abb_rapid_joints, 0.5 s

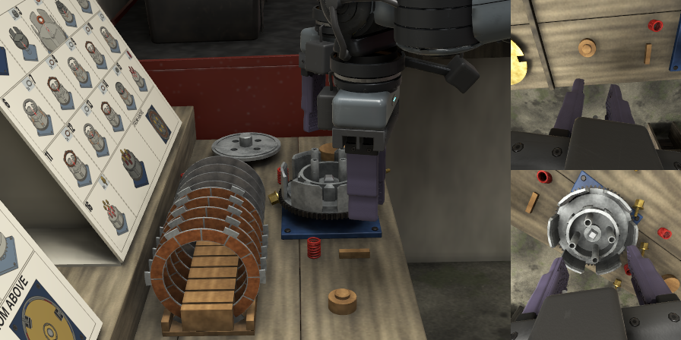R joints 4 -2 -21 83 -11 -83 -13, 428 -65 117, 5 6 -100, 70 -71 -1, 72. L joints 1 1 -9 87 -38 -88 31, 409 150 120, 0 0 -100, -26 -97 0, 29. Torso joints 786. Base. Camera 472 873 468, 6 -92 -40, -100 -5 -5
T_ROB_R: MoveAbsJ [3.5,-2.3,-21.1,83.2,-10.6,-83.4,-12.9], vmax, fine, tool0;
T_ROB_R: g_MoveTo 71.8;
T_ROB_L: MoveAbsJ [1.0,0.9,-8.5,87.4,-37.7,-88.2,31.2], vmax, fine, tool0;
T_ROB_L: g_MoveTo 29.0;
Set_torso [786.2];
Set_base [0.0,0.0,0.0];

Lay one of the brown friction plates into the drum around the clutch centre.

T_ROB_R: MoveAbsJ [-7.2,-2.8,-8.6,96.7,-26.4,-79.1,-13.2], vmax, fine, tool0;
T_ROB_R: g_MoveTo 86.8;
T_ROB_L: MoveAbsJ [1.0,0.9,-8.7,87.5,-37.7,-88.1,31.2], vmax, fine, tool0;
